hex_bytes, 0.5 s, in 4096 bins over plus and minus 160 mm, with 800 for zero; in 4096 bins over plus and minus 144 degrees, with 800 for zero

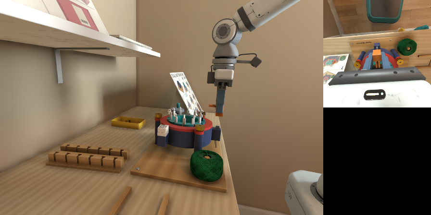R 188 116 537, 0 100 0, -26 0 -97, 23. Base. Camera 1060, 1 22 98, 100 -3 0

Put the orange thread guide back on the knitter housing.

806809949800800800FFF800800800
